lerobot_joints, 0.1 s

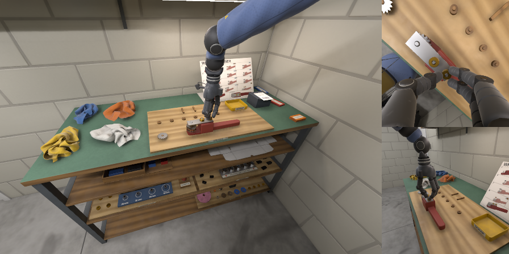R joints 139 22 -144 107 -48 33 -157, 763 -187 108, 1 0 -100, 79 -61 1, 11, tips 0 -17 176, 15 16 178, -15 16 177. Torso joints 521. Camera 142 -14 511, 79 -9 -60, -12 -99 0
{"j1.pos": 139.0, "j2.pos": 22.5, "j3.pos": -144.2, "j4.pos": 106.6, "j5.pos": -48.4, "j6.pos": 33.4, "j7.pos": -157.0, "grip.pos": 7, "thumb_x.pos": 0.0, "thumb_y.pos": -17.4, "thumb_z.pos": 175.6, "index_x.pos": 15.2, "index_y.pos": 16.5, "index_z.pos": 177.6, "middle_x.pos": -15.2, "middle_y.pos": 15.9, "middle_z.pos": 177.1, "t1.pos": 521.0}

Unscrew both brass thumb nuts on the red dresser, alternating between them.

{"j1.pos": 134.9, "j2.pos": 26.6, "j3.pos": -135.9, "j4.pos": 105.5, "j5.pos": -58.3, "j6.pos": 31.2, "j7.pos": -139.4, "grip.pos": 15, "thumb_x.pos": 0.0, "thumb_y.pos": -23.3, "thumb_z.pos": 176.4, "index_x.pos": 15.2, "index_y.pos": 21.6, "index_z.pos": 177.6, "middle_x.pos": -15.2, "middle_y.pos": 21.9, "middle_z.pos": 178.0, "t1.pos": 521.2}
